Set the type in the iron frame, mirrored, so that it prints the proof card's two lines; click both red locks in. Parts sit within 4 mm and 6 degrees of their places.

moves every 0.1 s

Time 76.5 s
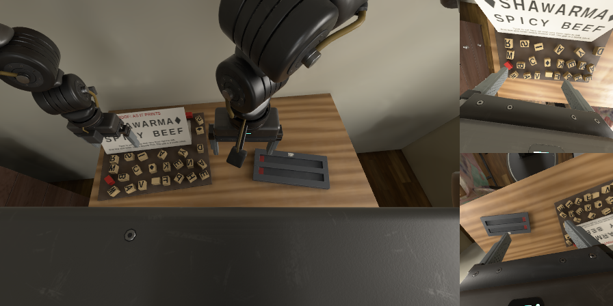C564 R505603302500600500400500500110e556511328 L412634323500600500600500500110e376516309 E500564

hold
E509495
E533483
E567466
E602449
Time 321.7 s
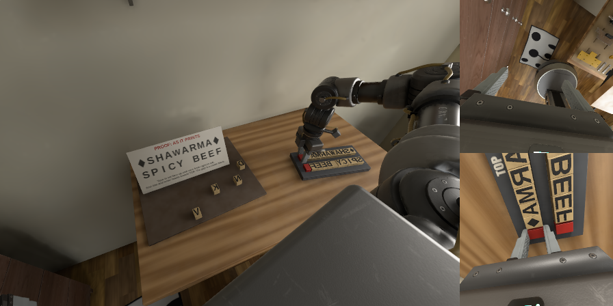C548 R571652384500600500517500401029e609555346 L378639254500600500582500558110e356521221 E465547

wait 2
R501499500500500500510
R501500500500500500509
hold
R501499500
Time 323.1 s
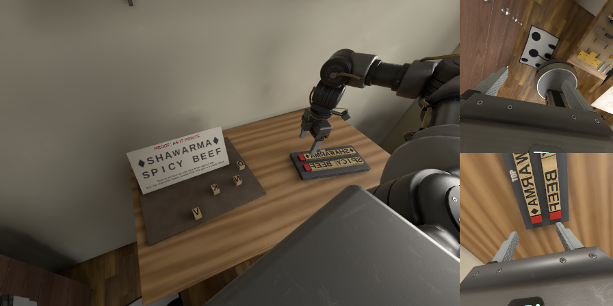C547 R571631384500600501517501401084e613550343 L378639254500600500582500558110e356521221 E465547

R500480500499500499500e499485500
R500486500e499488500
R500493500e499491500
R500497500
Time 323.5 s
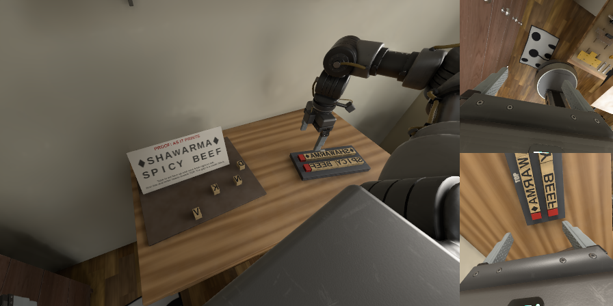C547 R571625384500600500517500401100e613545343 L378639254500600500582500558110e356521221 E465547

hold
hold
hold
hold
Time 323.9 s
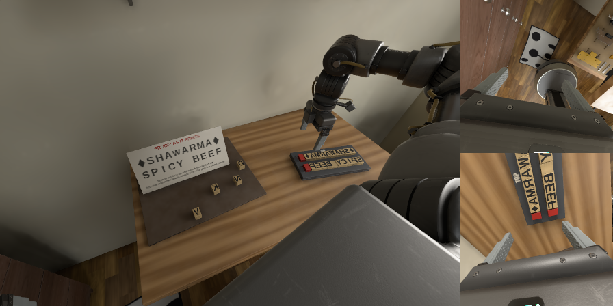C547 R571625384500600500517500401100e612544343 L378639254500600500582500558110e356521221 E465547

hold
hold
hold
hold
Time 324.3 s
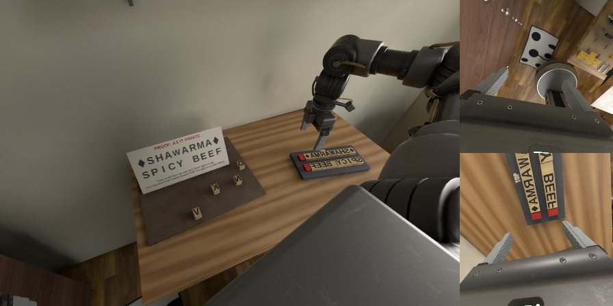C547 R571625384500600500517500401100e612544343 L378639254500600500582500558110e356521221 E465547

done
